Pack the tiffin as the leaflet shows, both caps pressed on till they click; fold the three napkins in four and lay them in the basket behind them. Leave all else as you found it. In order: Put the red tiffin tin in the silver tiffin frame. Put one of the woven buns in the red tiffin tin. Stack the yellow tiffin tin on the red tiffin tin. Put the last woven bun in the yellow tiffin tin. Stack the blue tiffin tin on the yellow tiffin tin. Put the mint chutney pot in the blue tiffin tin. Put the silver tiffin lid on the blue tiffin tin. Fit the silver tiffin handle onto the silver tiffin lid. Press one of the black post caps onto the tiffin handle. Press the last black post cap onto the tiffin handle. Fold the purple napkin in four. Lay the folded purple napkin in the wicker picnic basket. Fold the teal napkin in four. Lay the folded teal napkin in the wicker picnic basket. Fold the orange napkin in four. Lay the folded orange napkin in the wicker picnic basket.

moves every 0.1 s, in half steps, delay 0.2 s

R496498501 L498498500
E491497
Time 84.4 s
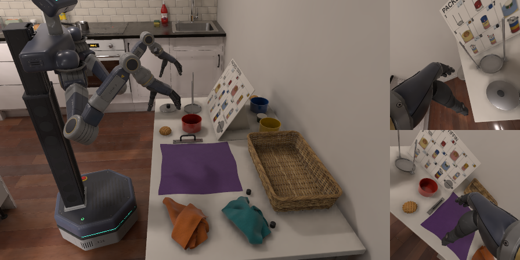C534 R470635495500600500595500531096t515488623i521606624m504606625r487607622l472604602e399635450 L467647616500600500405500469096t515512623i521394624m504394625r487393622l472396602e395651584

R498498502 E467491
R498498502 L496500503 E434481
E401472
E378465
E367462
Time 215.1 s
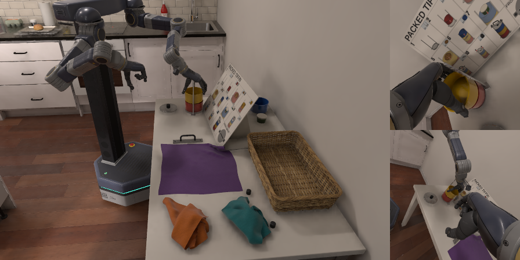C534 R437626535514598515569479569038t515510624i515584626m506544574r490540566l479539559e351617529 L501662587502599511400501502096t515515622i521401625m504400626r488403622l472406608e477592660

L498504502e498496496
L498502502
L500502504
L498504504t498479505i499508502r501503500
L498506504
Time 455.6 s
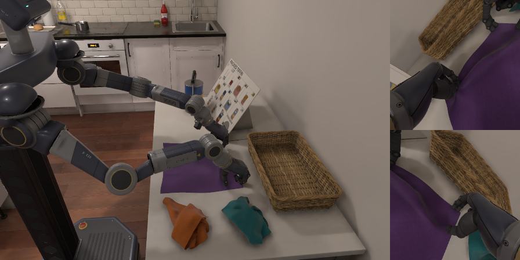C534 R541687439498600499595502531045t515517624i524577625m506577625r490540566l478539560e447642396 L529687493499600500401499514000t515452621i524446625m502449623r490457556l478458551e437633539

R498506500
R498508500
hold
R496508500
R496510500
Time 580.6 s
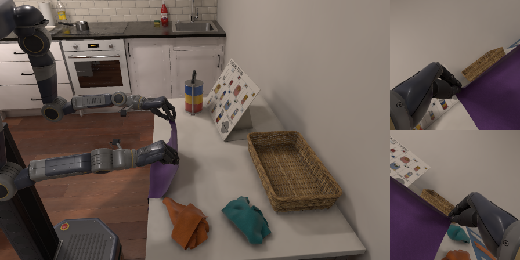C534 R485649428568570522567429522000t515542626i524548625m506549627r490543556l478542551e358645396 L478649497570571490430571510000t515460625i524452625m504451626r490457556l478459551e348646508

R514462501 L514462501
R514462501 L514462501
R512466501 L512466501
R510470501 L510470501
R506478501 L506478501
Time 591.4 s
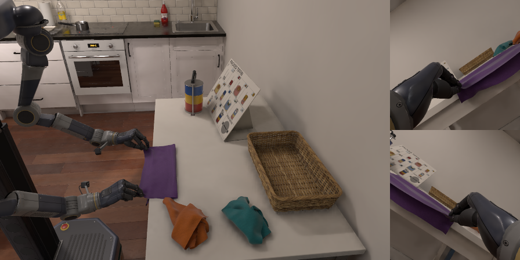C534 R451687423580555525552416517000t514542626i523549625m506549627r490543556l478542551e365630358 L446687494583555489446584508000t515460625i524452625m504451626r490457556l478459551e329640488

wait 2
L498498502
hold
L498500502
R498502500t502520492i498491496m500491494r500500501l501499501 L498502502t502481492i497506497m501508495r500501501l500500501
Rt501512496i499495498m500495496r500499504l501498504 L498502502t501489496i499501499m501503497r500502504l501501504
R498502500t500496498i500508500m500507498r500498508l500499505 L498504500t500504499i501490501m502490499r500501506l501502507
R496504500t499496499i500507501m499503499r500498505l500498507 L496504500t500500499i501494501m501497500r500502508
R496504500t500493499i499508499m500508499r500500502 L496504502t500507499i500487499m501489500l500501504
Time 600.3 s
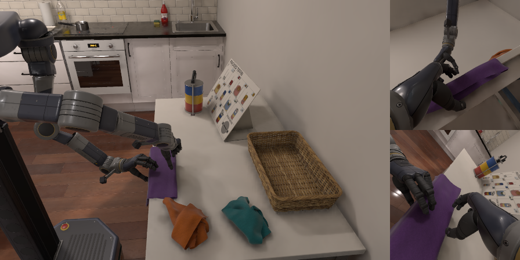C534 R478679461517599502492500600058t515510624i524583626m506584625r490541566l479539559e433581390 L458695458589534468468594511076t515499624i524408625m506408625r490460566l478461559e350651480

hold
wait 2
L498496502t500499500
L496494502t501498500i500502500
R498498502 L496490502500502500500t501493501i500504501m500503500r500500499
L496486500t500496500i500504500r500500499
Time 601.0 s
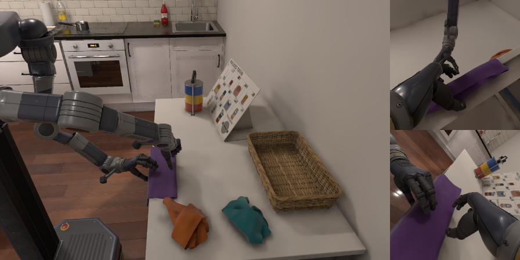C534 R478679461517599502492500600058t515510624i524583626m506584625r490541566l479539559e433581390 L458695459589534468468594511076t515499624i524408625m506408625r490460566l478461559e350651480

L494484499500500502500t500495500m500502500
L492484499500500504500t500491500i500505500m500504500r500499498l500500498
L492484499502500504500t500499500i500501500m500501500r500500501l500500501
L490484499503500506500t500494500i500504500m500505500r500500499l501500500
L490484499503500508500t499500500i500503500r500500501l501500501
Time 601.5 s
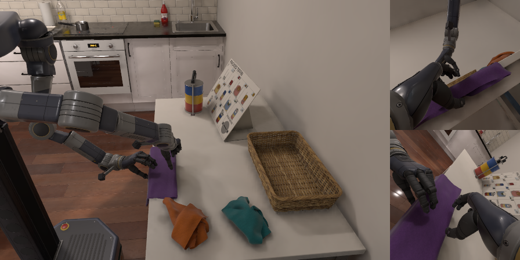C534 R478679461517599502492500600058t515510624i524583626m506584625r490541566l479539559e433581390 L457691458587536467466593512061t515489625i524414625m506412625r490459565l478461558e346651479

L490486499503500508500t500497500i500502500m500502500e474496502
L490488499503500508500t500491499i500505500m500504499r500500499l500500499
L492488501503500508500t500496500i500505500m500505500r500500501l500500501
L492490501503500508500i500505500
L492492501503500508500t500501500i500503500m500504500l500500501
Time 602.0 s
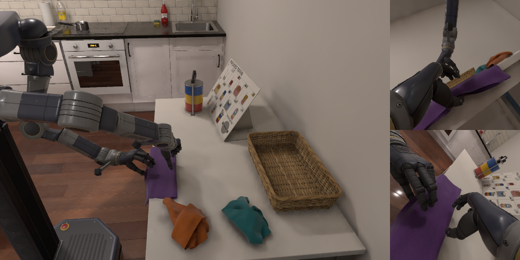C534 R478679461517599502492500600058t515510624i524583626m506584625r490541566l479539559e433581390 L454688458584544468459590515051t515484624i524419625m506417625r490460565l479461559e338650479

L494494499t500498500i500501500m500501500
L496496500500500502500t501490499i500504500m500503500r500500498l500500498
Lt500499500i500501500m500501500r500500499l500500499
Lt500502500m500502500r500501500l500501500
Lr500500501l500500501
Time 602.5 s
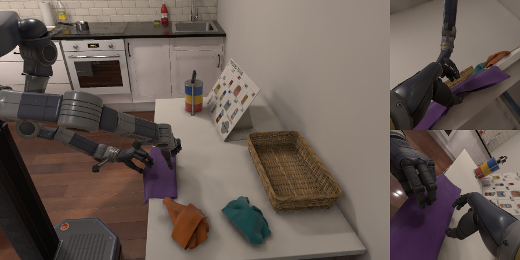C534 R478679461517599502492500600058t515510624i524583626m506584625r490541566l479539559e433581390 L453687458582548469455588516040t515479624i524424625m506422625r490460565l479461559e334649478

hold
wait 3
L498500502502500502500t500498500i500502500m500502500
L496500502t500495500i500503500
L496500502t500497500i500503500m500503500
L496500502500498502500t500497500
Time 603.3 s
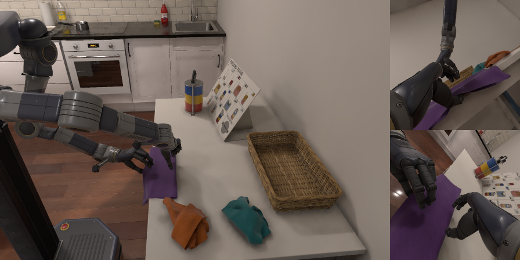C534 R478679461517599502492500600058t515510624i524583626m506584625r490541566l479539559e433581390 L453687458582549469454587517044t515483624i524424625m506424625r490460566l478461560e334649478

L496502502502498502500t500491498i500505499m500505499r500500498l501500498
L496502502502500502500t500499500i500501500m500501500r499500500l501500500
L496500502502500502500t500496500i500503500m500502500r500500499l500500499
L496500502502500502500t500501501m500502501r500500501l500500501
L494502501t500497500i500504500m500504500
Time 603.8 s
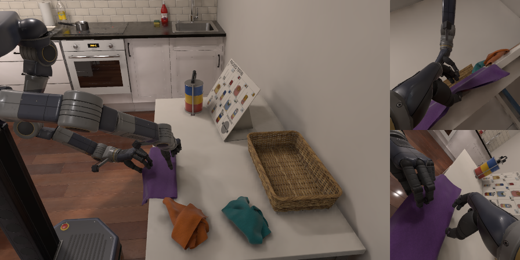C534 R478679461517599502492500600058t515510624i524583626m506584625r490541566l479539559e433581390 L453688458581551470452586518030t515474623i524429625m506429625r490460565l479461559e333648477

L494502503500500502500t500497500i500505500m500504500
L496500502500500504500t500496500m500505500
Lt500496499i500501499m500502499
L498500502t500499500i500501500m500502500
L498500502t500496499i500503499m500502499l500500499
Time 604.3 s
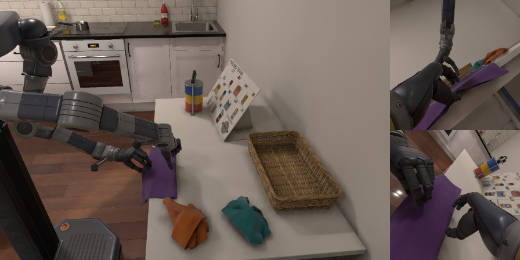C534 R478679461517599502492500600058t515510624i524583626m506584625r490541566l479539559e433581390 L452689459580553471450585518024t515472624i524434625m506433625r490460566l479461560e332648477

Lt500500501i500501501m500502501l501500500
Lt500498501i500503501m500504501l501500500
Lt500498501i500503501l500500501
Lt500496500i500506500m500505500
Lt500495500i500507500m500506500
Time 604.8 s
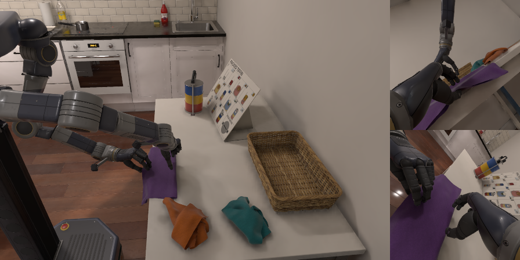C534 R478679461517599502492500600058t515510624i524583626m506584625r490541566l479539559e433581390 L452689459579553471450585518018t515470624i524436626m506437625r490460566l479461559e332648477

Lt499495500i500506500m500506500
Lt499495500i500507500m500506500
Lt500495500i500507500m500506500
Lt500495500i500507499m500506500
Lt500494500i500506498m500506499
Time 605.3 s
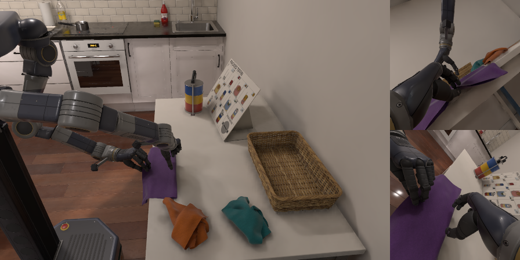C534 R478679461517599502492500600058t515510624i524583626m506584625r490541566l479539559e433581390 L452689459579553471450585518003t515463625i524445626m506445626r490460566l479461560e332648477

Lt500492499m500506498
Lt501489496i498505498m500505497l500500499
Lt502481493i496509497m499508495r500500497l501500497
Lt502475489i495512495m499512493
Lr500500497
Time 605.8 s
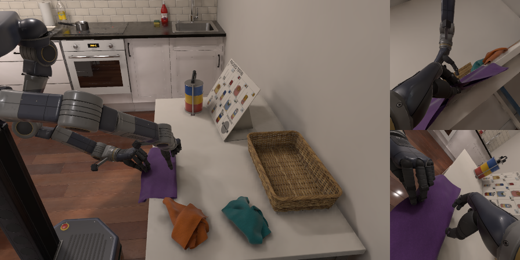C534 R478679461517599502492500600058t515510624i524583626m506584625r490541566l479539559e433581390 L452689459579553471450585518000t515462626i525450626m506449627r490460566l478461560e332648477

Lm498511494r500500497l501500497
hold
Lr500500497
Lr500500497l500500498
Lt503476490l500500498
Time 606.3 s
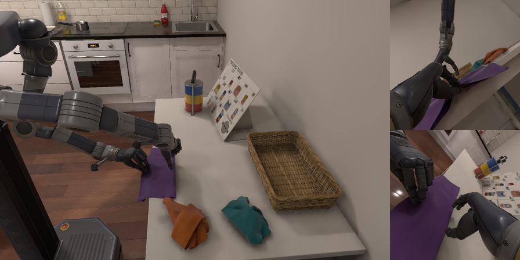C534 R478679461517599502492500600058t515510624i524583626m506584625r490541566l479539559e433581390 L452689459579553471450585518000t514461625i522451625m507449626r490460561l479461555e332648477

Lr500499497l500500498
Ll500499498
hold
Lr499499499
Ll500499499
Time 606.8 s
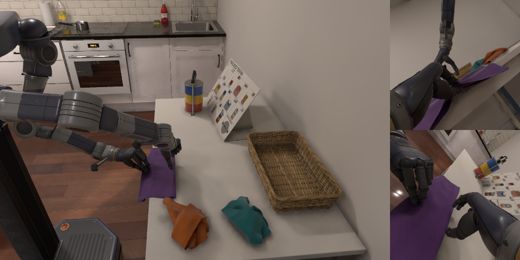C534 R478679461517599502492500600058t515510624i524583626m506584625r490541566l479539559e433581390 L452689459579553471450585518000t514461625i522451625m507449626r491459557l479460552e332648477

Lr499498499
hold
Ll500499500
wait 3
R498502500
R498504500500500502500e500518498
R498508500500500504500e500526498
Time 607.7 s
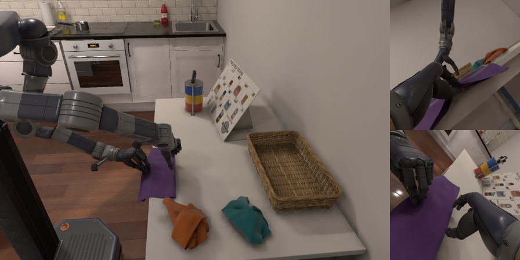C534 R478679461517599502492500600058t515510624i524583626m506584625r490541566l479539559e433581390 L452689459579553471450585518000t514461625i522451625m507449626r490457556l478458551e332648477

R498514500499500506500
R498518500499500508500
R498520500499500510500
R498518500499500508500
R496516500499500508500e497526508
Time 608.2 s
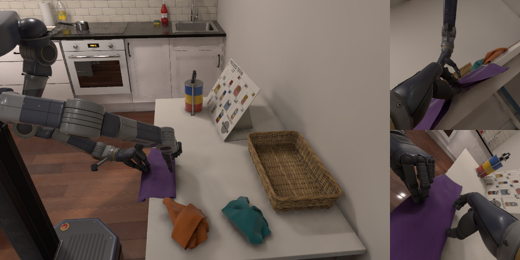C534 R478683461511599501492500600058t515510624i524583626m506584625r490541566l479539559e433586391 L452689459579553471450585518000t514461625i522451625m507449626r490457556l478458551e332648477

R498510500499500506500e498528504
R498506500
hold
hold
hold
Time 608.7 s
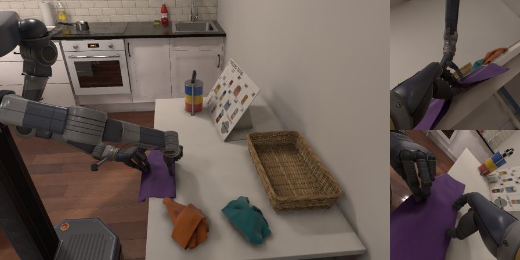C534 R478687461506600501492499600058t515510624i524583626m506584625r490541566l479539559e432592393 L452689459579553471450585518000t514461625i522451625m507449626r490457556l478458551e332648477

R498500502
R498504502
R498504500
R498504500
R498504500
R498504500500500500500
hold
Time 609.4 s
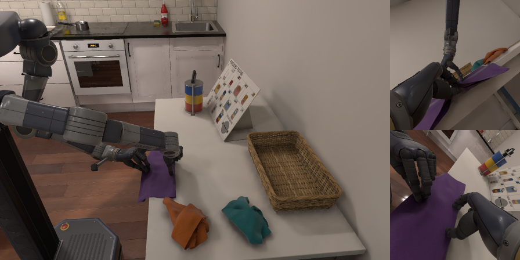C534 R478687461506600501492499600059t515510624i524583626m507584625r490541566l479539559e432593393 L452689459579553471450585518000t514461625i522451625m507449626r490457556l478458551e332648477

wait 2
R498506500
Rt500504500i500498500m500498500
R498504500t501511500i499495500m500495500r500500498l500500499
Rt501517499i499492500m500492499r500500497l500500497
Rt501517498i499492499m500493498l501500497
R496506502t501515498i500491499m500492499r499500497
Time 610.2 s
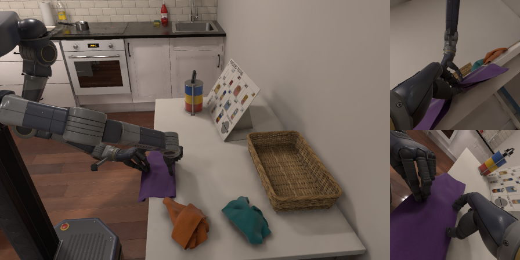C534 R478687461506600501492499600052t515514624i524581626m506581625r491541565l479539559e432593393 L452689459579553471450585518000t514461625i522451625m507449626r490457556l478458551e332648477

Rt500506499r499500497l501501498
Rt500501500m500497500r500500498l500500499
Rt500494501i500499500m500502501r500500501l500500501
Rt500489501i500503500m500505501r500500504l500500504
Rt500488502i500504501m500505501r500500504
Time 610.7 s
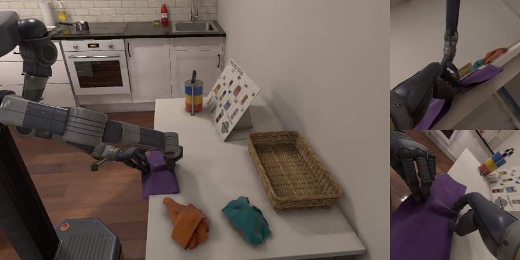C534 R478687461506600502492499600028t516529623i523573625m506572624r490541561l479539555e432594393 L452689459579553471450585518000t514461625i522451625m507449626r490457556l478458551e332648477

Rt500489502i501505501r500500502l500500502
Rt500490501r500500502l500500501
Rt500491500i501503500
R498508498t500492500
Rt500503500i500499500m500499500
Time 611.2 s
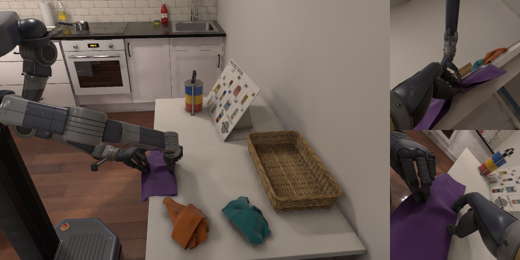C534 R478687461506600501492499600044t515518624i524577625m506577625r490540566l479539559e432593393 L452689459579553471450585518000t514461625i522451625m507449626r490457556l478458551e332648477

Rt501512499i499495500m500496499r500500498l500500499
Rt501520497i499492499m500493498r500500497l500500497
Rt502522496i499490499m500492498l501500497
Rt501516497i499490499m499493499r500500497
Rt501507499m500495500r500500497l501501498
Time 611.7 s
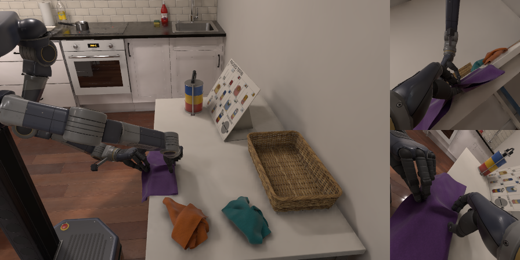C534 R478687461506600502492499600028t515529622i523573625m506572624r490540564l478539557e432594393 L452689459579553471450585518000t514461625i522451625m507449626r490457556l478458551e332648477

Ri500494499m500496500l501500498
Rt499498501i500497500r500500497l500500498
Rt499497502m500499501l500500498
R496506498t499495502i501500501r500501497l500500498
Rt500501500i500497500m500498500l500501498
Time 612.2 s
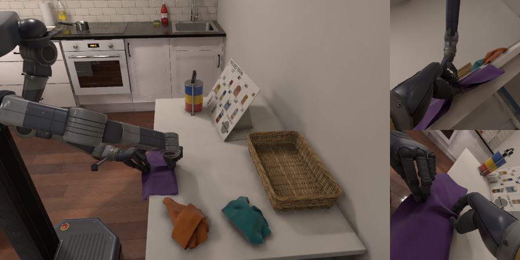C534 R478688461506600502492499600011t516538621i523565624m506565623r490540560l479540554e432594393 L452689459579553471450585518000t514461625i522451625m507449626r490457556l478458551e332648477

hold
Rt501508498i500495499m500495499r499501499
Rt501511496i500493498m500494498l500501499
Rt501510497i500494499r500501499
R498504498t500508498i499495500m500496499r500501499
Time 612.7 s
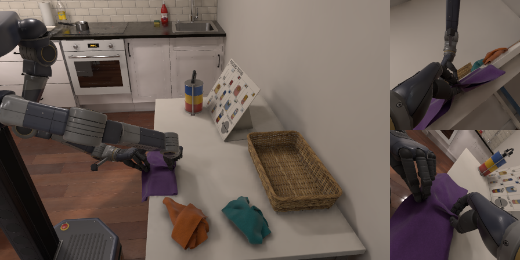C534 R478688461506600502492499600006t516541621i523561623m506561623r490542557l479541552e432594393 L452689459579553471450585518000t514461625i522451625m507449626r490457556l478458551e332648477

Rt500507498r500501499
R498508498t500508497i499494499m499495499
R498508498i500493498m499494498
Rt501509496
hold
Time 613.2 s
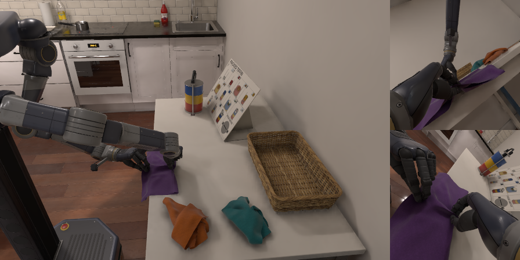C534 R478688461506600502492499600000t516544621i523559624m506559623r490543556l478541551e432594393 L452689459579553471450585518000t514461625i522451625m507449626r490457556l478458551e332648477

R498506498
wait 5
Rt501510496
hold
hold
R496504498m500494498 L498496500502500500500
R498498498 L500490500
R498490498i499494498 L502484500500500502500
R498480500500498498500 L502476500500500502500
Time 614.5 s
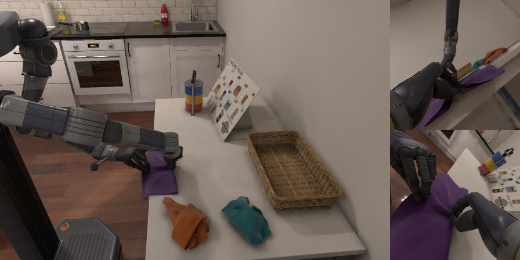C534 R478688461506600502492499600000t516543621i524558624m506558623r490543556l478541551e432594393 L452688459579554471450584519000t514461625i522451625m507449626r490457556l478458551e332648477

R500472500 L502468500502500502500
R504468500498500496500 L502464500502500504500
R508468501 L506464501501500506500e488504517
R508468503500500498500i499493498 L508466503503500506500e494508524
R510470503500500498500 L510466503503500506500e498506518
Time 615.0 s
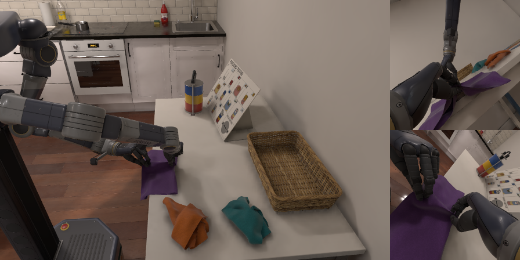C534 R479681461508600501491500600000t516543621i524558624m506557623r490543556l478541551e433589391 L453681459577557472447582520000t514461625i522451625m507449626r490457556l478458551e329647478

R512470503 L512466501501500506500e503506514
R510470503500500498500t501511496 L512466501501500506500e506512527
R510470503m500494498 L512468503503500506500
R510470501500500496500 L510468501503500508500
R508470503t501512496i498493498 L510468501503500508500e517518558
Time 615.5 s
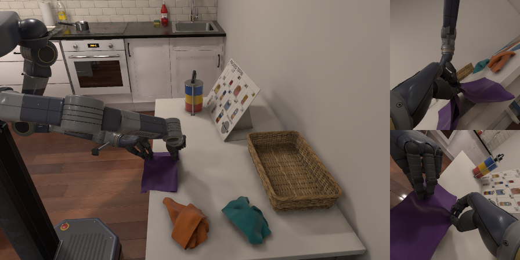C534 R482674461509600501491500600000t517543621i524557624m506558624r490543556l478541551e433584391 L456672459574562473442578522000t514461625i522451625m507449626r490457556l478458551e328650484

R508472503 L510466501e516508520
R508474503498500498500 L510468501502500504500e514500483
R508474499t501513495i499491497m499493497 L508470501501500506500e512494459
R508470499500500498500 L508470501501498508500e513488441
R506468501 L508468501501500508500e518484435
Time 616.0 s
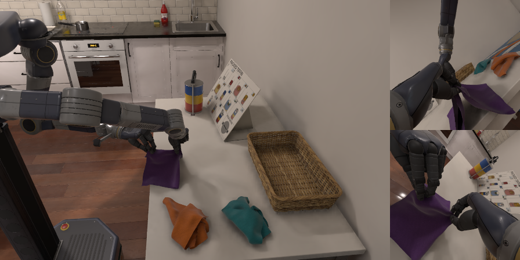C534 R485666462512599500491501600000t517543622i523558625m506557624r490543556l478541551e433579392 L460664459570567475437574524000t514461625i522450625m507449626r490457556l478458551e332653492

R506468501500500498500m500492497 L510464503503500506500e521482440
R508470503500500496500 L510464503503500506500e525480444
R506470503 L508466501501500506500e527478448
R506468501500500498500i498491497 L508466501501500506500e526478452
R506468501500500498500 L508464501503500506500e530478454
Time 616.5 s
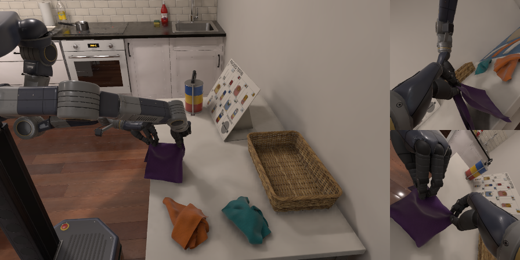C534 R488658462514599501491500600000t517543622i524558625m506557625r490543556l478541551e433575391 L463655460565573477432569525000t514461625i522450625m507449626r490457556l478458551e336648475

R506468503500500498500 L506464501503500506500
R506468503500500498500t501514494 L506464503501500506500
R504468502500500498500 L508466501501500506500
R504466502500500498500 L508464501501500506500
R504470500500500498500 L506466503501500506500
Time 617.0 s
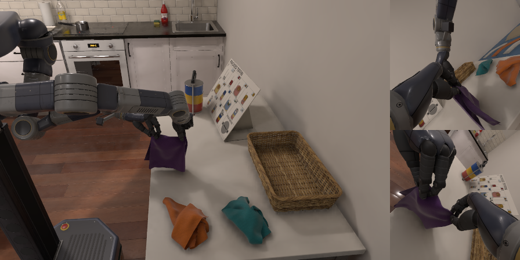C534 R490650462515599501491500600000t517543622i523558625m506557625r490543556l478541551e432570391 L465646460560577479428564527000t514461625i522450625m507449626r490457556l478458551e343642463

R506472501 L506470503501500506500
R504478500500500498500 L504476502502500504500
R500486502 L502484502502500502500
R498492502 L500492502
R498496502
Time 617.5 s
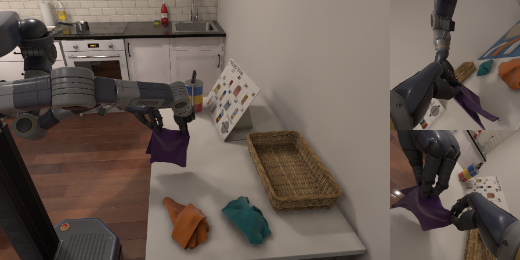C534 R492643462517599501491500600000t517543622i523558625m506557625r490543556l478541551e432566391 L467639460556581480424559528000t514461625i522450625m507449626r490457556l478458551e351635455

L498498500
hold
hold
hold
hold
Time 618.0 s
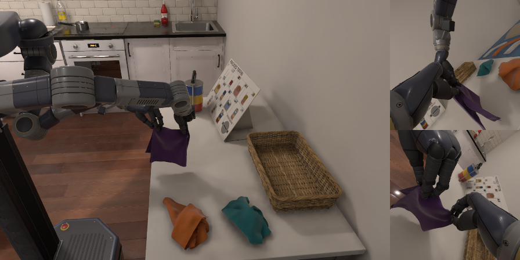C534 R492642462517599501491500600000t517543622i523558625m506557625r490543556l478541551e431566391 L468638460556581480424559528000t514461625i522450625m507449626r490457556l478458551e351635454

hold
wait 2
Le503506506
Le504524526
Le504540547
Le503542553
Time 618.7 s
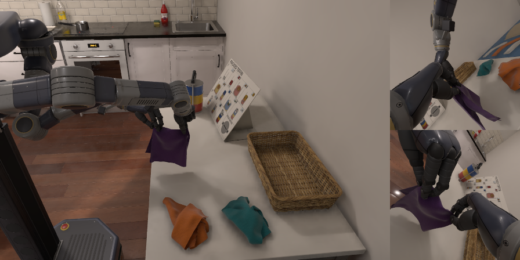C534 R492642462517599501491500600000t517543622i523558625m506557625r490543556l478541551e431566391 L468638460556581480424559528000t514461625i522450625m507449626r490457556l478458551e351635455

Le505538555
Le507536555
L496500500e506528545
R494498497 L494500497e502514522
R491498493498500500500 L491502493e495504510
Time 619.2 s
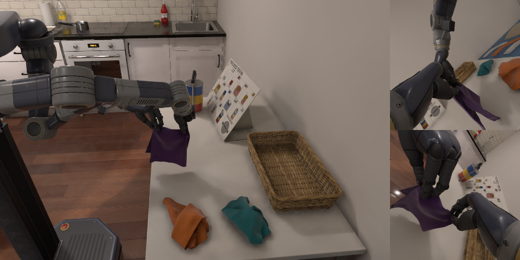C534 R492642462517599501491500600000t517543622i523558625m506557625r490543556l478541551e431566391 L468638460555581480424559528000t514461625i522450625m507449626r490457556l478458551e352646468

R487500487 L487504487
R483502484498500500500 L483506484498500498500
R480502480 L479508482
R480502480498500502500 L478510480498500498500
R480502480496500502500 L480510480
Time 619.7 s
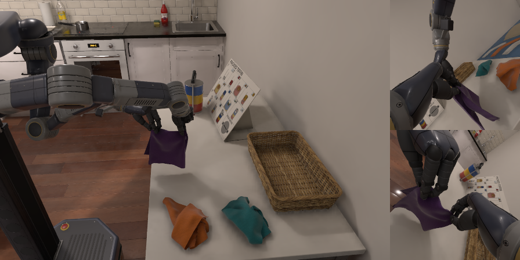C534 R490643460517599500491501600000t517543622i523558625m506557625r490543556l478541551e431564389 L465639457556580480425560528000t514461625i522450625m507449626r490457556l478458551e349648473

R480502480 L480512480500500498500
R480502480498500502500 L478512478
R480502478498500502500 L478510478498500498500
R480502478496500502500 L480510480
R480502480 L480510480500500498500
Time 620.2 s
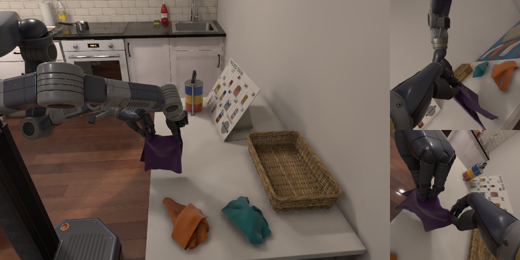C534 R485644454516599498491504600000t517543622i523558625m506557625r490543556l478541551e428561383 L460642452557579479426561528000t514461625i522450625m507449626r490457556l478458551e341649476

R477502482 L478510480500500498500
R480502480498500500500 L478510480498500498500
R481502482496500502500 L481510482498500498500
R485502487 L485508487
R491500491e497508488 L489504493e493502507
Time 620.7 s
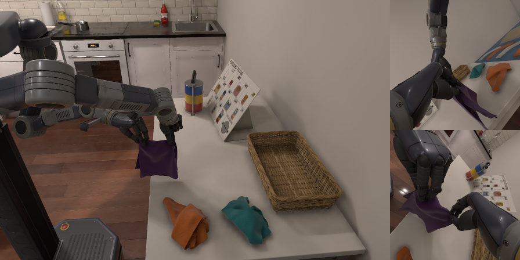C534 R480644448515599496491506599000t517543622i523558625m506557625r490543556l478541551e426558378 L455645446559578478427563527000t514461625i522450625m507449626r490457556l478458551e334648477

R494500495e499510488 L494500497e501506512
R496500500e500506496 L496498500500500498500e501504506
Re502504500
hold
hold
